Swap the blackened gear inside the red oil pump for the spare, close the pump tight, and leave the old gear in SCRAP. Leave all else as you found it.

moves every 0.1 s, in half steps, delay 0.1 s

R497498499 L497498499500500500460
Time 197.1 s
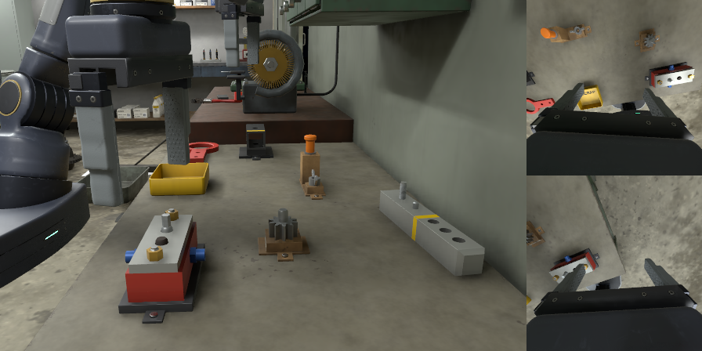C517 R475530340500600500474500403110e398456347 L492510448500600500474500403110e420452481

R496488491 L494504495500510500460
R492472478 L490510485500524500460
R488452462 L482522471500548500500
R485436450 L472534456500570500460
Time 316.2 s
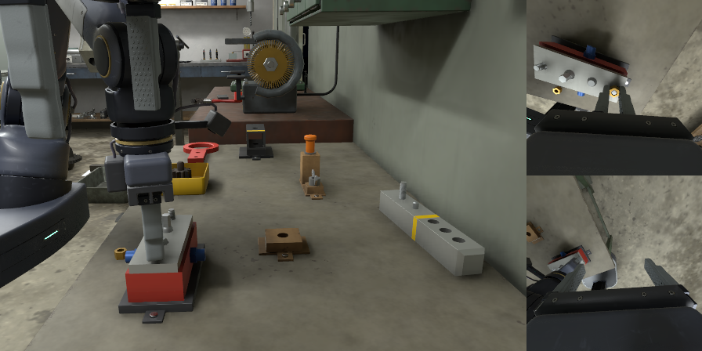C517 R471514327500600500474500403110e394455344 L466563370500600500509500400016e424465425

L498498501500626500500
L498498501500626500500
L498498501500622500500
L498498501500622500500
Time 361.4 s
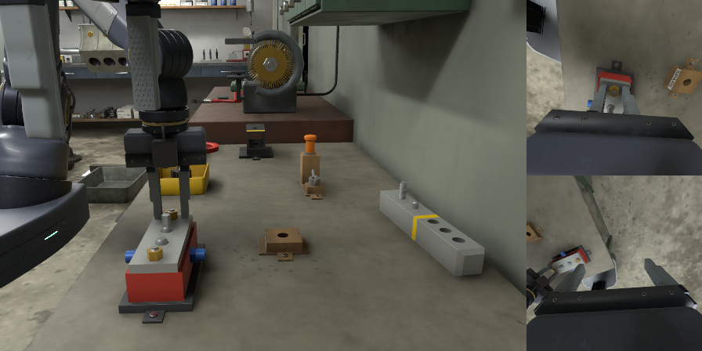C517 R471514327500600500474500403110e395455344 L465563402500600500599500517028e411456432

hold
hold
L498500501500508500500
L498500501500546500500
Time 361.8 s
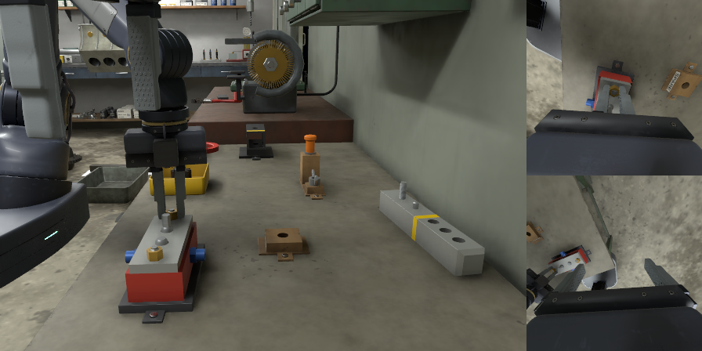C517 R471514327500600500474500403110e395455344 L465563402500600500599500516016e411456432

L498500501500588500500
L498500501500612500500
L498500501500614500500
L498500501500616500500
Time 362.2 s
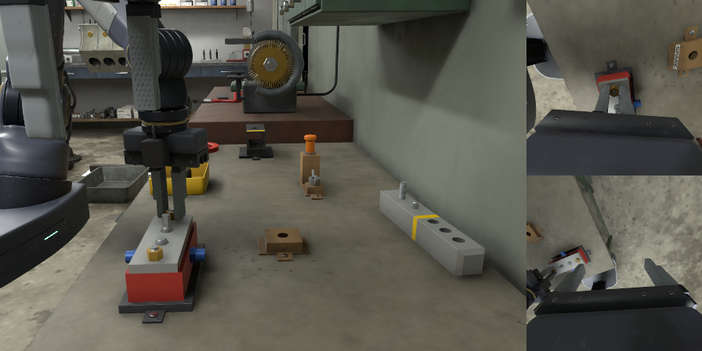C517 R471514327500600500474500403110e395455344 L465563402500600500591500458016e416455439

L498500501500618500500
L498500501500618500500
L498500501500616500500
L498500501500616500500
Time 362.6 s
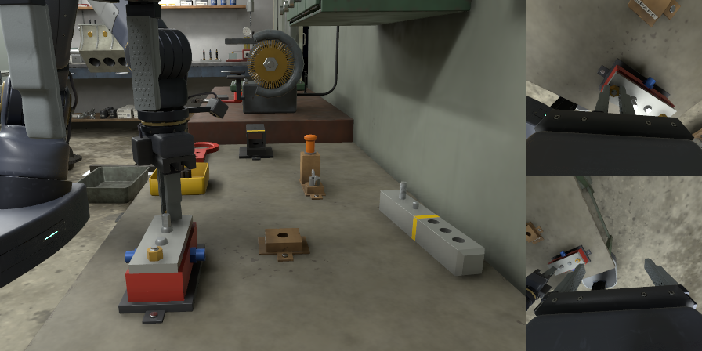C517 R471514327500600500474500403110e395455344 L465563402501600500522500402016e422455446

L498500501501616502500
L498500501501614502500
L498500501500614500500
L498500501498616501500
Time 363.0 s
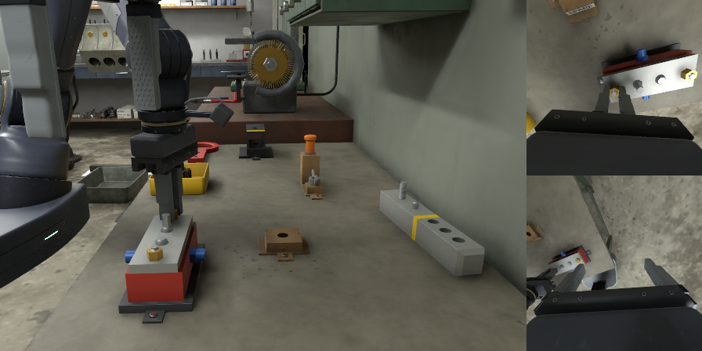C517 R471514327500600500474500403110e395455344 L465563402500600500452500412016e427456452

L498500501500618500500
L498500501500616500500
L498500501500614500500
L498500501500614500500
